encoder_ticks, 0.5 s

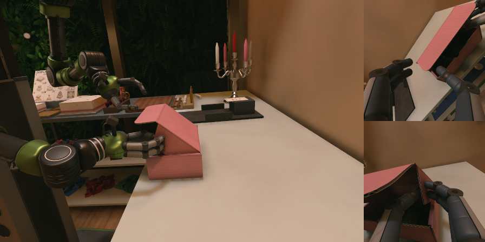R joints 6 -15 88 100 -67 -9, 520 -103 118, 94 34 -8, 33 -93 -15, 0, tips 0 -7 145, 12 7 146, -12 11 146. L joints -31 -32 137 7 -67 47, 406 79 205, 92 -7 -39, -37 -54 -76, 47, tips 0 33 145, 12 -31 146, -12 -32 147. Torso joints 740. Base. Camera 671 -584 331, -16 94 -31, 99 14 -8
2113,1875,3054,3184,1285,1940,0,0,-7,145,12,7,146,-12,11,146,1697,1680,3609,2125,1280,2587,47,0,33,145,12,-31,146,-12,-32,147,740,0,0,2048

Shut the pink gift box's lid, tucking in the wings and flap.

2112,1875,3054,3184,1285,1940,0,0,1,141,12,0,143,-12,8,145,1510,1984,3481,1825,863,2570,57,0,38,145,12,-36,146,-12,-37,147,740,0,0,2048
